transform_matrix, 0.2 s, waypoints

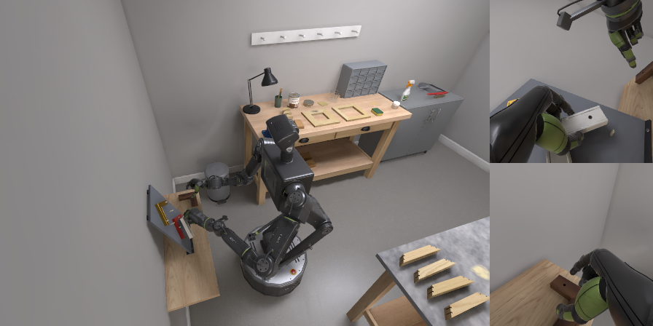R 529 -246 98, 60 1 -80, 29 -93 21, 36, tips 15 11 124, 15 82 126, 7 44 75, -10 40 66, -21 39 59. L 564 -11 148, 69 -35 -63, -26 69 -67, 16, tips 16 -26 124, 16 -69 125, 7 -45 63, -10 -43 56, -22 -42 51. Base. Camera 484 805 1227, -22 -72 -66, -96 29 0
right matrix: 0.743 0.287 0.604 0.529 0.356 -0.934 0.006 -0.246 0.566 0.211 -0.797 0.098; gripper: 0.036; thumb: 0.015 0.011 0.124; index: 0.015 0.082 0.126; middle: 0.007 0.044 0.075; ring: -0.010 0.040 0.066; little: -0.021 0.039 0.059
left matrix: -0.673 -0.258 0.693 0.564 -0.629 0.692 -0.354 -0.011 -0.388 -0.675 -0.628 0.148; gripper: 0.016; thumb: 0.016 -0.026 0.124; index: 0.016 -0.069 0.125; middle: 0.007 -0.045 0.063; ring: -0.010 -0.043 0.056; little: -0.022 -0.042 0.051
base: 0.000 0.000 0.000

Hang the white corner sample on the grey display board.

right matrix: 0.802 0.169 0.572 0.534 0.208 -0.978 -0.002 -0.266 0.559 0.121 -0.820 0.088; thumb: 0.015 0.012 0.124; middle: 0.007 0.044 0.074; little: -0.021 0.040 0.059
left matrix: -0.673 -0.258 0.693 0.564 -0.629 0.692 -0.354 -0.011 -0.389 -0.674 -0.628 0.148; gripper: 0.001; thumb: 0.018 -0.047 0.117; index: 0.018 -0.049 0.119; middle: 0.007 -0.044 0.063; ring: -0.010 -0.042 0.056
